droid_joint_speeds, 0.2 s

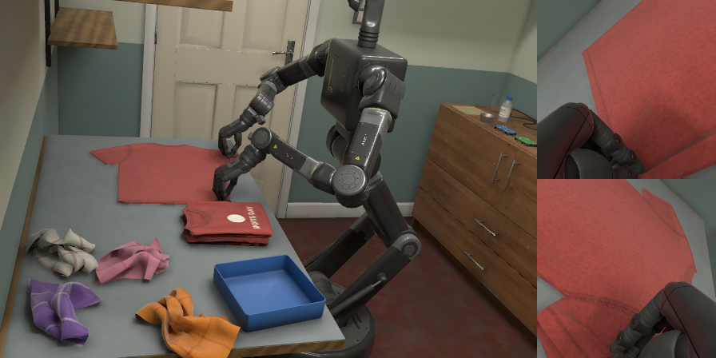R joints 38 51 -71 126 15 -78 75, 373 -173 16, 0 0 -100, 100 -1 0, 0, tips 15 37 123, 21 46 124, 5 46 125, -12 47 122, -27 49 109. L joints 28 39 -49 114 17 -77 54, 442 169 16, -1 0 -100, -100 1 1, 0, tips 12 -46 123, 21 -48 125, 3 -51 126, -12 -47 122, -28 -49 109. Torso joints 341. Base. Camera 776 1721 784, -26 -88 -40, -96 23 13

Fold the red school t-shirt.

[0.27, -0.05, 0.17, 0.00, 0.54, -0.23, -0.22, 1.00, 0.000, 0.000, 0.000, 0.000, 0.000, 0.000, 0.000, 0.000, 0.000, 0.000, 0.000, 0.000, 0.000, 0.000, 0.000, 0.19, -0.06, 0.05, -0.09, 0.32, -0.24, -0.14, 1.00, 0.000, 0.000, 0.000, 0.000, 0.000, 0.000, 0.000, 0.000, 0.000, 0.000, 0.000, 0.000, 0.000, 0.000, 0.000, 0.000, 0.000, 0.000, 0.00]
